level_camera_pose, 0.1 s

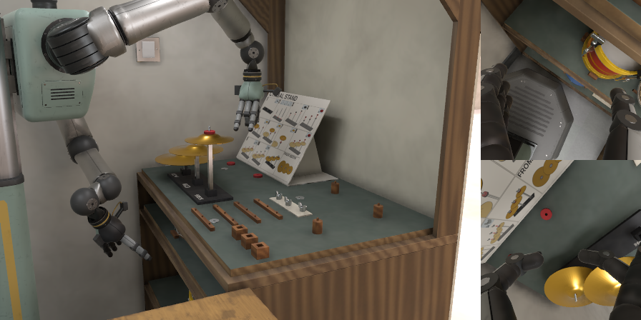R 35 255 1493, -1 100 -1, -29 -1 -96, 40, tips 0 -30 129, 23 101 131, 0 28 131, -23 101 131. L -342 603 1301, 37 83 42, 81 -6 -58, 126, tips 0 76 145, 23 -74 147, 0 -74 147, -23 -74 147. Base. Camera 1254, 0 24 97, 100 1 0
R509564623499600499471499404040t500500500i500500500m500500500r500500500 L415651575537583542581494442126t500500500i500500500m500500500r500500500 B500500500

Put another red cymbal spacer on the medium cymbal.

R512577627500600499478499402041t500499500i500502498r500502498
